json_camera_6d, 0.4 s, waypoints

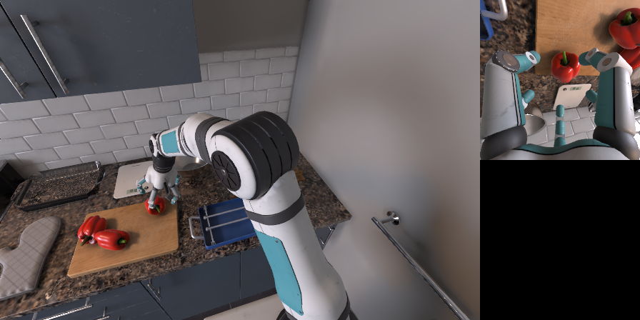R -299 120 791, -31 66 68, -84 -53 13, 104, tips 0 -62 147, 56 -18 147, 35 48 147, -35 48 147, -56 -18 147. Base. Head -16 41. Camera 1677, 0 -75 -66
{"arm": {"position": [-0.299, 0.120, 0.791], "rotation": [-0.444, 0.536, -0.718, -0.840, -0.528, 0.125], "gripper": 0.104, "thumb": [0.000, -0.062, 0.147], "index": [0.056, -0.018, 0.147], "middle": [0.035, 0.048, 0.147], "ring": [-0.035, 0.048, 0.147], "little": [-0.056, -0.018, 0.147]}, "base": [0.000, 0.000, 0.000], "head": [-0.279, 0.722]}

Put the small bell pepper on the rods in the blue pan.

{"arm": {"position": [-0.312, 0.120, 0.794], "rotation": [-0.403, 0.549, -0.732, -0.853, -0.514, 0.084], "gripper": 0.100, "thumb": [0.000, -0.062, 0.147], "index": [0.054, -0.017, 0.146], "middle": [0.033, 0.045, 0.146], "ring": [-0.033, 0.045, 0.147], "little": [-0.054, -0.018, 0.146]}, "base": [0.000, 0.000, 0.000], "head": [-0.278, 0.722]}
